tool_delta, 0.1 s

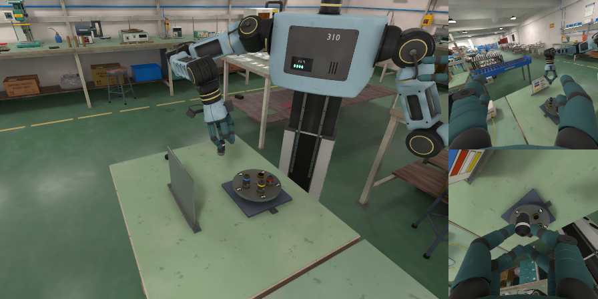R 14 385 696, 32 95 -6, 20 0 98, 18, tips 18 -18 131, 19 17 131, -19 7 127, -19 -5 127. L 451 120 514, -100 7 -2, -1 16 99, 112, tips 19 66 131, 19 -66 131, -19 -66 131, -19 66 131. Base. Camera 596, 1 51 86, 100 -2 0

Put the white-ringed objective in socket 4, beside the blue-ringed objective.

R469528555502498504486t500511496i500483493m500495497r500505497 L500500500500500500500 B500500500
